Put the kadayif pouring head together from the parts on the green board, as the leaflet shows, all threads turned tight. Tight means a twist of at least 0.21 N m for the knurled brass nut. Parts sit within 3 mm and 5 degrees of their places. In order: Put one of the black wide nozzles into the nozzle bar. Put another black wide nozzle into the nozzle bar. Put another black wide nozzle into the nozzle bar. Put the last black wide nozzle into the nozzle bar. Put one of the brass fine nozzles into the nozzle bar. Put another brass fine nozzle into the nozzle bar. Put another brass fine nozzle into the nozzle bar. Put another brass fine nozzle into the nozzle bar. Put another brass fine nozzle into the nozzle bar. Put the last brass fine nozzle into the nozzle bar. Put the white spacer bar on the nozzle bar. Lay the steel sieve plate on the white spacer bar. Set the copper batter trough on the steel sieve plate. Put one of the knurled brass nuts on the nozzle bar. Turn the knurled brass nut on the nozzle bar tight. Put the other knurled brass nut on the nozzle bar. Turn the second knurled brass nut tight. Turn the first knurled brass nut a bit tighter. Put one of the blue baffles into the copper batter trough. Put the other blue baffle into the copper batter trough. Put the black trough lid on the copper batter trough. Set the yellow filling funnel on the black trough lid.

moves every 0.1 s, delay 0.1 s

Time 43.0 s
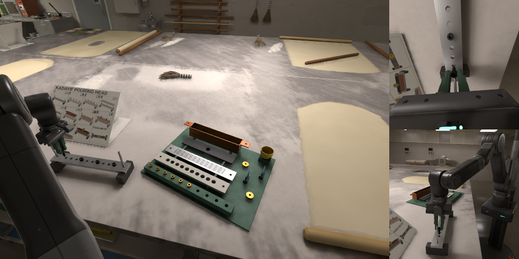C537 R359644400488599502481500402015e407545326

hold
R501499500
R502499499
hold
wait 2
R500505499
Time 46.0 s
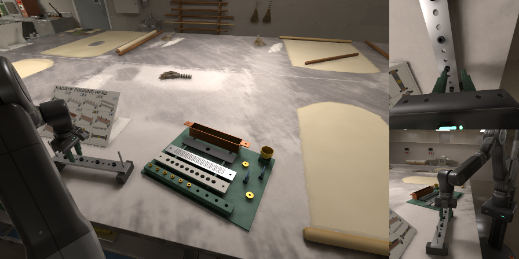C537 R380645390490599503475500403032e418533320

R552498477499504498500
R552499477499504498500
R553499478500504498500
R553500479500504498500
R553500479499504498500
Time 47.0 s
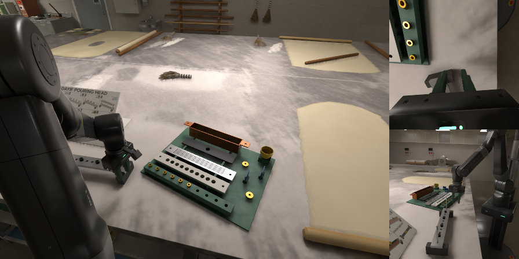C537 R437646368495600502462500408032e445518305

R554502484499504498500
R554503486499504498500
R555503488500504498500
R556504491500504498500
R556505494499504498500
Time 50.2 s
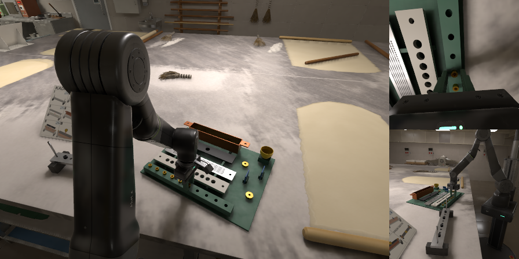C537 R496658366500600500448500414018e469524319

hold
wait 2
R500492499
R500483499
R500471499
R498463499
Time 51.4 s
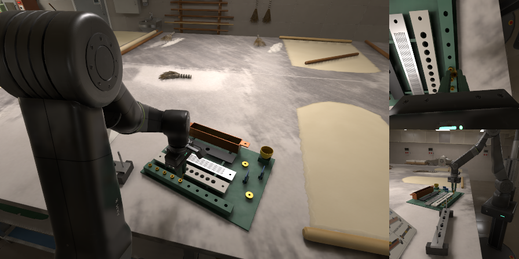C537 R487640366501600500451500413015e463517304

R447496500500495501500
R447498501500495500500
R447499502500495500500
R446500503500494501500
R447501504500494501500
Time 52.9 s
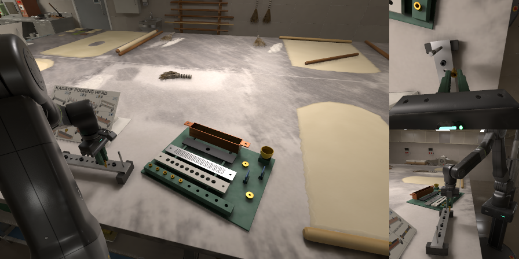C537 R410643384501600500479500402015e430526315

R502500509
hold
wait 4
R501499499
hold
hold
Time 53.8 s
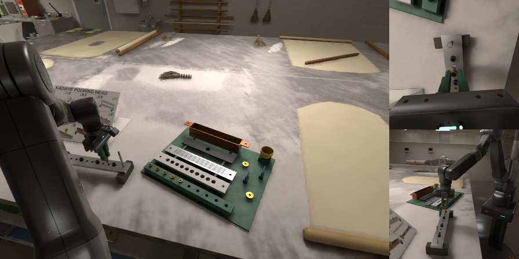C537 R410644390500600500481500402015e430528319

hold
R500505498
R500512498
R500517499
R501518499500500500500
R501514499
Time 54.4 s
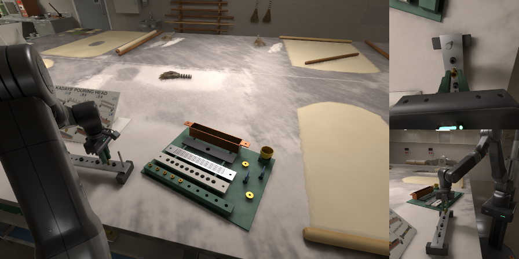C537 R410649390500600500481500402015e428530321

R501509499
hold
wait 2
R500500498500500500513
hold
hold
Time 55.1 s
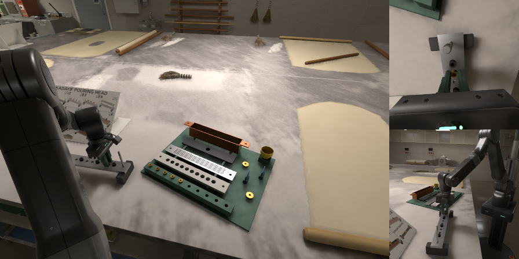C537 R410653390500600500481500402015e427532324

hold
hold
hold
R501494499
R501486499
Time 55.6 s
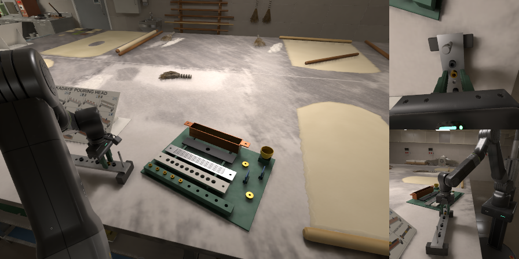C537 R410653390500600500481500402028e427532324

R502474499500501500504
R506461498500503500500
R515455496500504500500
R527457492500505500500
R538468489500506500500
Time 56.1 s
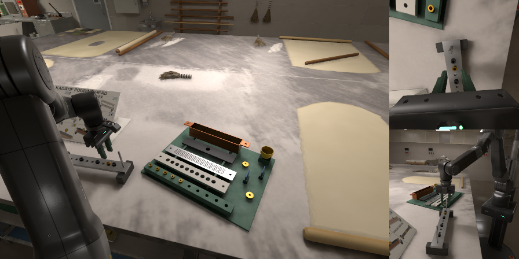C537 R414636389500600500476500403032e433526316

R547481488500506500500
R552493487500506499500
R553502486500506499500
R553509486500506500500
R552513486500506500500
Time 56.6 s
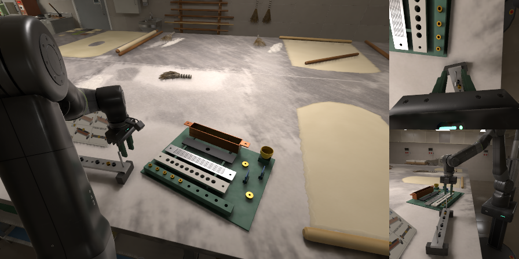C537 R440630382500600500465500406032e445518307

R551516487500505499500
R550519487500505499500
R549521487500506499500
R548523487500506499500
R546524488500506500500
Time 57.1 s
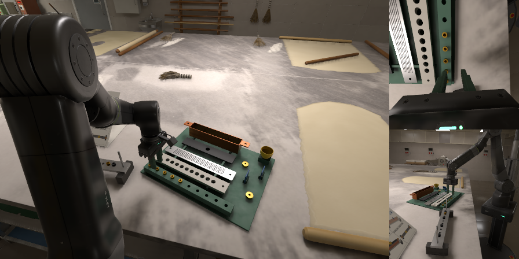C537 R468640376500600500455500410032e455518308

R544524488500505500500
R536520490500504499500
R525514493500503499500
R514508496500502499500
R506503498
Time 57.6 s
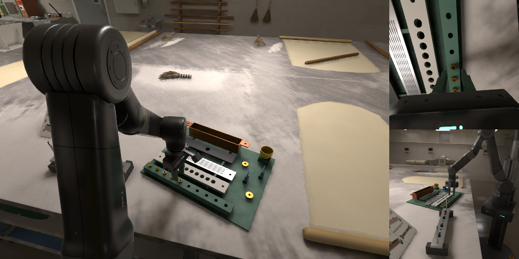C537 R487651371499600500449500414032e464521315

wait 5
R499500499
hold
hold
R499499500
hold
R499504499
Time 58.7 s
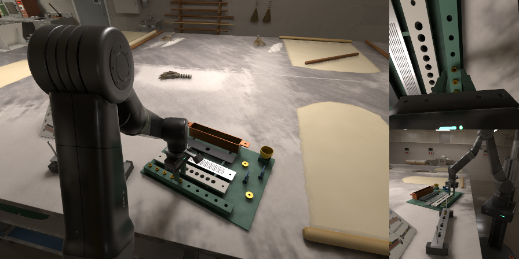C537 R487651371500600500448500414032e464522316

R499513499
R499517499
R500514500
R500508499
R500504499
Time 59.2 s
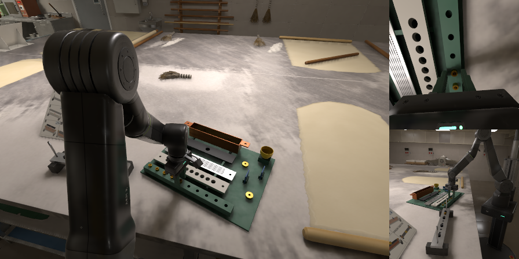C537 R487658371500600500448500414032e465524320

hold
hold
R499499499500500500468
hold
hold
R500499499
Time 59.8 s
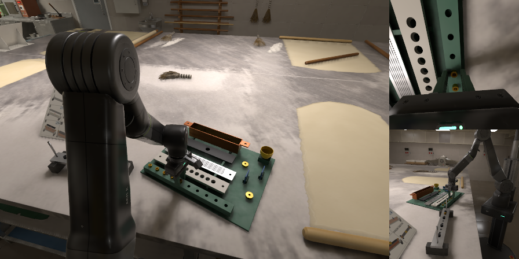C537 R487658371500600500448500414018e465525321

hold
hold
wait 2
R500491499
R500481499
R499468499
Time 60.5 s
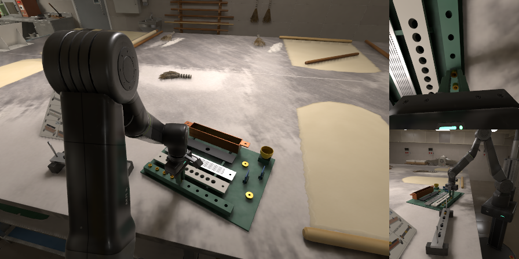C537 R487656371500600500448500414015e465524320

R497460499
R485462500500499500500
R471470502500497500500
R458478503500495500500
R450482504500494500500
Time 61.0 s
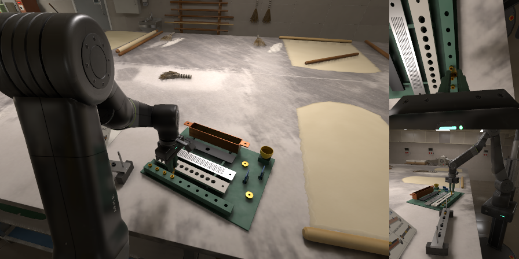C537 R479638372500600500451500413015e461518307

R446485504500494500500
R445488505500494501500
R445490506500494501500
R445492506500494501500
R445495507500494501500
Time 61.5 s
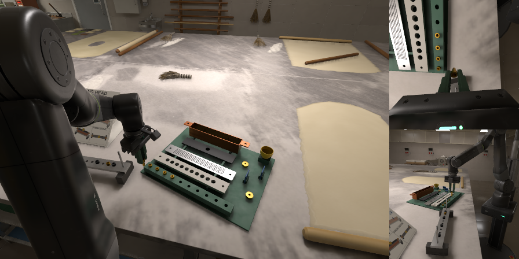C537 R450631375501600500461500408015e451516302

R445497508500495501500
R444499510500495501500
R445502511500494500500
R447507513500494500500
R450512516500494501500
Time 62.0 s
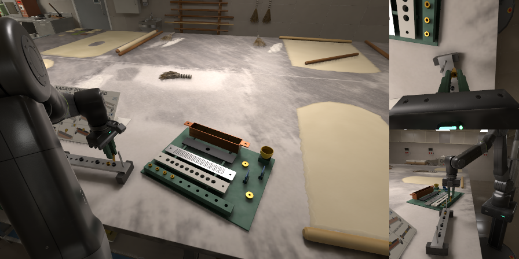C537 R420631381501600500471500404015e440519306

R458520519500494501500
R468526521501495501500
R482524518501496501500
R494518512
R500509505
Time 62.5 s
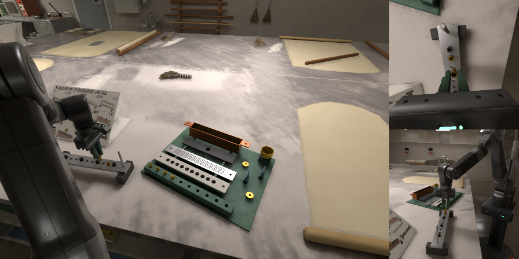C537 R403642390500600500480500402015e427529318

R501503501500499500500
hold
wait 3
R501499498
hold
hold
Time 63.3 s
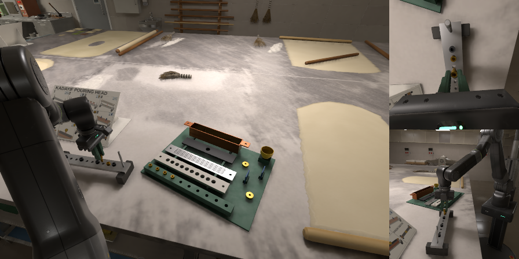C537 R403644391500600500481500402015e426530320

R501499499
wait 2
R500505499
R500511499
R500517499
R501518499
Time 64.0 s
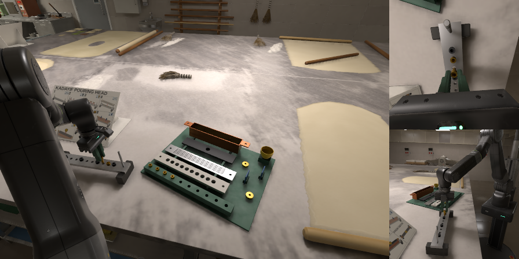C537 R403647391500600499481500402015e426531321

R501514498
R501509498
hold
R501501499
hold
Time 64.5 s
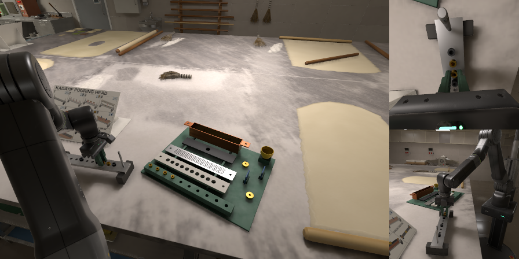C537 R403653391500600500481500402015e424534324

hold
R501499499500500500513
hold
hold
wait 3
R501496499
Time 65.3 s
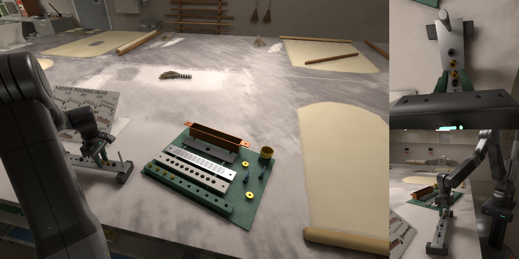C537 R404653391500600500481500402028e424534324

R501489499
R510485497501501500504
R524487494501503500500
R538492491500505500500
R546495490500506500500
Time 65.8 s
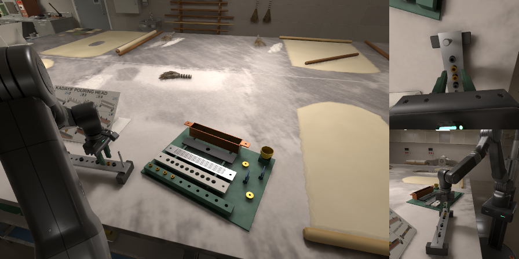C537 R411648390500600500478500402032e428530321

R550496490500506500500
R551497489500507500500
R551498489500507500500
R550500489500507499500
R550500489500507499500
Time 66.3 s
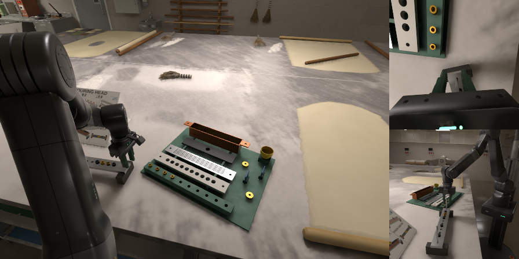C537 R437647384499600500466500406032e441525318

R551501488500507499500
R551501488500507500500
R550502489500507500500
R548503490500506499500
R545505490500506499500
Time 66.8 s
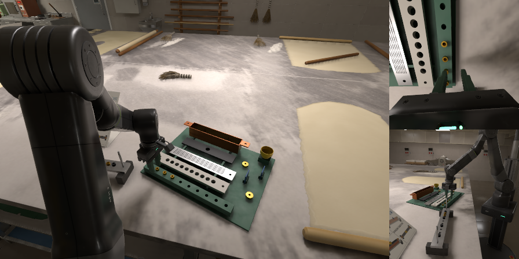C537 R465648379499600500454500411032e453522316

R537506491500505499500
R525507494500503499500
R513505497500502499500
hold
hold
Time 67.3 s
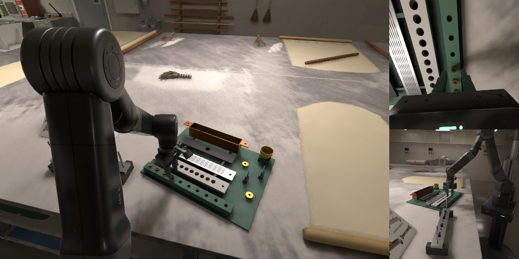C537 R479651376500600500448500415032e460523318

R500499499500500500500
hold
hold
R499508499
R499517499
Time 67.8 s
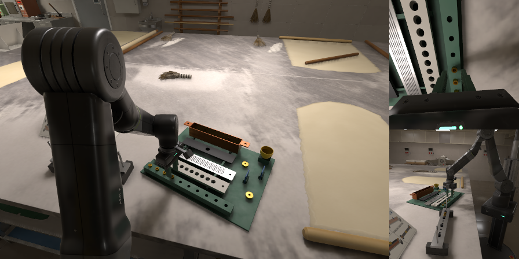C537 R479652376500600500448500415032e461523318

R499517500
R499512499
R499506498
hold
R500499499
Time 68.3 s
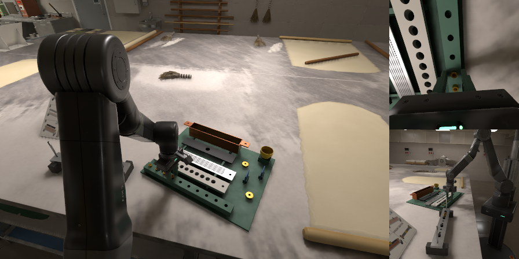C537 R479658376500600500448500415032e461526323

R500499499500500500468
hold
hold
hold
hold
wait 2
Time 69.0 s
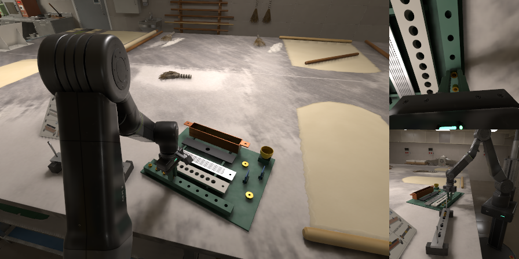C537 R479658376500600500448500415015e461526323

hold
hold
hold
R499500500
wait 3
R500492499
R500483499
R500471499
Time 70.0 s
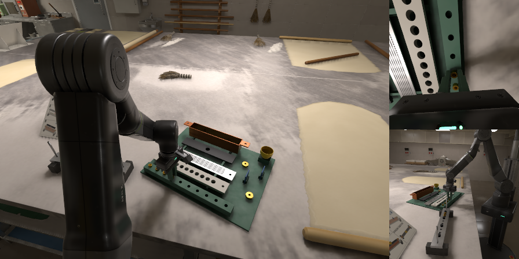C537 R479656376500600500448500415015e460525322

R498463500
R490466504500499500500
R481474509500498500500
R468484516500497500500
R458489520500495500500
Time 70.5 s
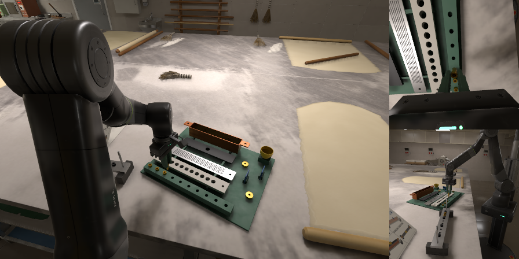C537 R473641379500600500450500414015e458520312

R453494522500495500500
R452496522500495501500
R452498521500494501500
R452498520500494500500
R451499519500495500500
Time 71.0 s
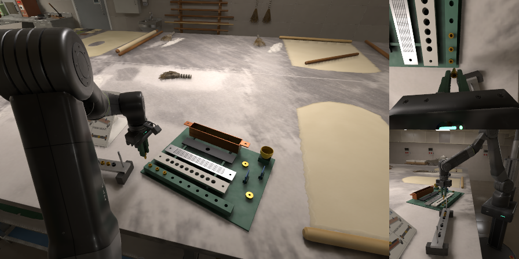C537 R448638391500600499459500409015e448523317

R451500518501495501500
R451501516501494501500
R450502514500494501500
R449502512500495500500
R449503509501495500500
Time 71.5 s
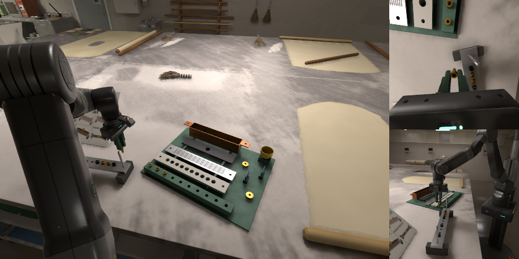C537 R421639401500600499468500405015e436529324

R449504503501495501500
R450505497500495501500
R455506488500495500500
R463507479500495500500
R477505477500496501500
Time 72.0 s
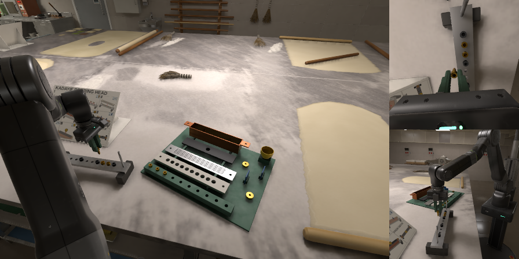C537 R395642400501600500477500403015e423535326

R490503481
R497501490
R500500496500499500500
hold
hold
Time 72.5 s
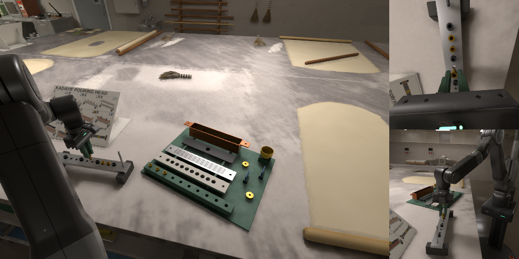C537 R391644394500600500481500402015e420534322

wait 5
R501505498
R502512498
R501517499
R501517499
R501514499
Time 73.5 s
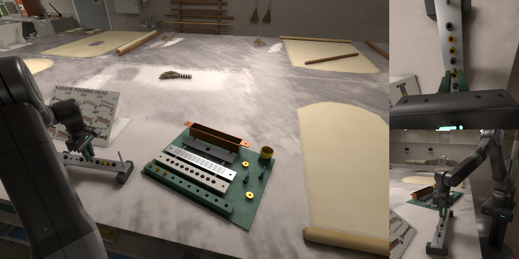C537 R391649394500600500481500402015e419536324

R501509499
hold
hold
hold
R500500499500500500513
hold
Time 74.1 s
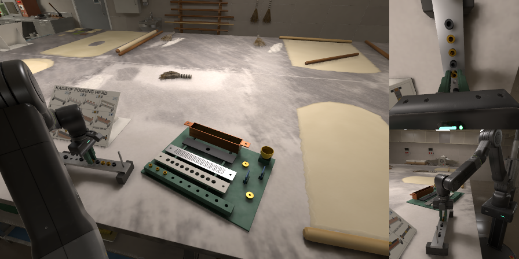C537 R391653394500600500481500402015e418537325

hold
hold
R501495499
R501487499
R509483500501501500504
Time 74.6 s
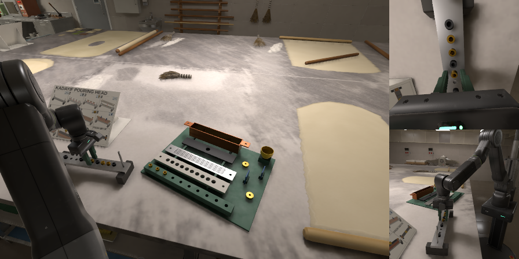C537 R391652394500600500481500402028e418537325

R524483503501503500500
R538487505500504500500
R546490507499505500500
R550494507500506500500
R552497505500506500500
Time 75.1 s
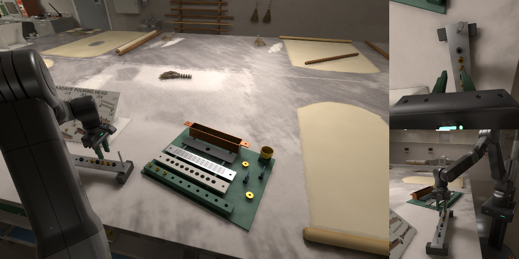C537 R408645396500600500474500403032e427532324

R553499504500506499500
R552500503500506499500
R552501502500506500500
R552502500500506500500
R552503497500506499500
